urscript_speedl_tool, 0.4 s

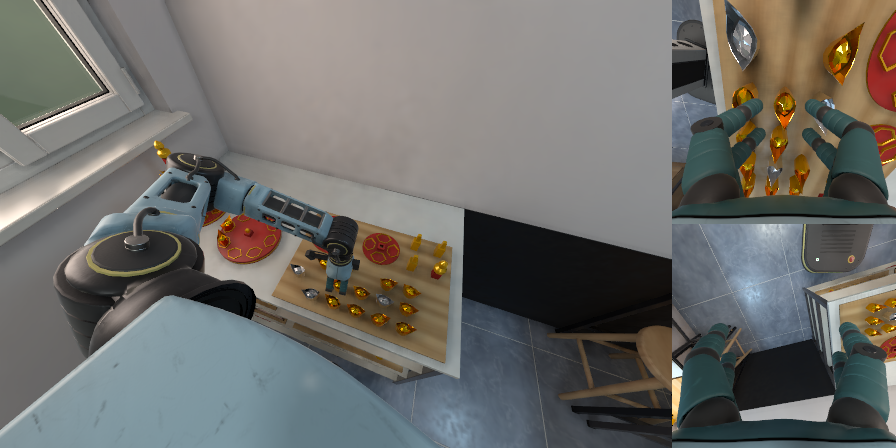R 443 334 -91, 0 100 1, -81 0 59, 112, tips 19 -66 131, 19 66 131, -19 66 131, -19 -66 131. L 11 617 276, 0 100 0, 22 0 97, 43, tips 19 29 131, 19 -30 131, -19 -29 131, -19 30 131. Base. Head 36 52. Camera 1454, 0 79 62, 100 0 0

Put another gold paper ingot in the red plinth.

speedl(in_tool([0.000, 0.000, 0.000, 0.00, 0.00, 0.00]), a=5) # right
rq_move(0) # right
set_thumb([0.000, 0.000, 0.000]) # right
set_index([0.000, 0.000, 0.000]) # right
set_middle([0.000, 0.000, 0.000]) # right
set_ring([0.000, 0.000, 0.000]) # right
speedl(in_tool([0.002, 0.000, 0.083, 0.00, 0.00, 0.00]), a=5) # left
rq_move(205) # left
set_thumb([0.000, -0.014, 0.000]) # left
set_index([0.000, 0.015, -0.001]) # left
set_middle([0.000, 0.013, -0.001]) # left
set_ring([0.000, -0.014, -0.001]) # left
set_base([0.000, 0.000, 0.000])
set_head([0.00, 0.00])
